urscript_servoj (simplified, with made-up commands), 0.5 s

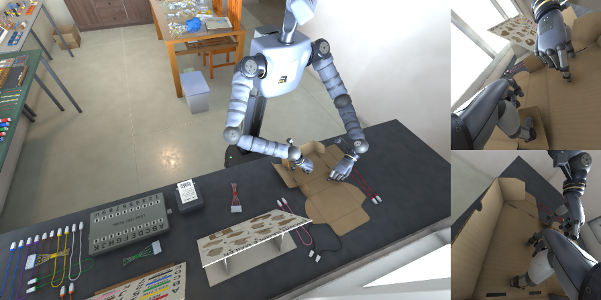R joints 45 35 -70 92 68 -47 -22, 493 -56 16, 1 2 -100, 35 94 2, 54, tips 17 -3 124, 14 87 126, 6 44 68, -10 42 61, -22 40 55. L joints 44 20 -50 63 86 -51 -58, 610 44 37, 9 -23 -97, -33 91 -25, 31, tips 15 -14 107, 16 -78 107, 6 -44 74, -10 -40 66, -21 -39 60. Torso joints 728. Base. Camera 848 -732 1012, -54 28 -80, 44 90 2
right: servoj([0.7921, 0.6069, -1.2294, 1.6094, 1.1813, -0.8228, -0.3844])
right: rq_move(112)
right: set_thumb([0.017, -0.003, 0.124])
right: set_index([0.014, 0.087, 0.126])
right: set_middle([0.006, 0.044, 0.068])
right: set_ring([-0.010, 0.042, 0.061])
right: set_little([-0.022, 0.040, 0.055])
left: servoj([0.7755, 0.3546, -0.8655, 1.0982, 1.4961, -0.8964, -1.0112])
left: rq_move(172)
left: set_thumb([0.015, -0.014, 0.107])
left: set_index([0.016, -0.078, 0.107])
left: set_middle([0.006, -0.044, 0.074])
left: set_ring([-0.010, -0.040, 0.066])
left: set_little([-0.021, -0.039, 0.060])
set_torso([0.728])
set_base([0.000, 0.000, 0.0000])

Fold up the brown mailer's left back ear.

right: servoj([0.7768, 0.5895, -1.2449, 1.5582, 1.1902, -0.8105, -0.4216])
right: rq_move(152)
right: set_thumb([0.015, 0.006, 0.125])
right: set_index([0.015, 0.087, 0.126])
right: set_middle([0.006, 0.044, 0.069])
right: set_ring([-0.010, 0.041, 0.061])
right: set_little([-0.021, 0.040, 0.055])
left: servoj([0.7761, 0.2955, -0.8691, 1.0056, 1.4959, -0.8787, -1.0635])
left: rq_move(176)
left: set_thumb([0.016, -0.016, 0.107])
left: set_ring([-0.010, -0.040, 0.067])
left: set_little([-0.020, -0.039, 0.060])
set_torso([0.727])
